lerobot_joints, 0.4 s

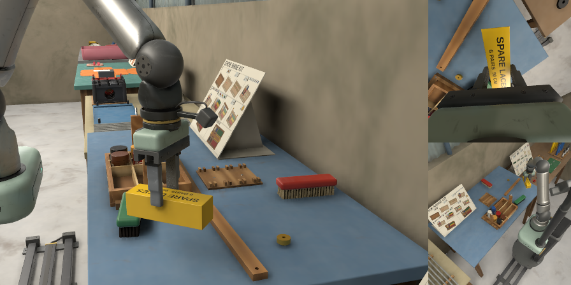R joints 32 27 -16 105 10 48 -14, 395 -348 138, 1 -1 -100, -62 -78 0, 46. Torso joints 517. Base. Camera 286 -1065 441, 26 92 -28, 96 -27 0
{"j1.pos": 31.7, "j2.pos": 27.0, "j3.pos": -16.0, "j4.pos": 105.4, "j5.pos": 9.6, "j6.pos": 48.5, "j7.pos": -13.8, "grip.pos": 42, "t1.pos": 517.0, "forward.pos": 0.0, "left.pos": 0.0, "turn_left.pos": 0.0}

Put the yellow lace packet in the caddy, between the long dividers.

{"j1.pos": 28.0, "j2.pos": 18.3, "j3.pos": -17.9, "j4.pos": 101.6, "j5.pos": 6.3, "j6.pos": 60.8, "j7.pos": -6.6, "grip.pos": 38, "t1.pos": 516.9, "forward.pos": 0.0, "left.pos": 0.2, "turn_left.pos": 0.0}
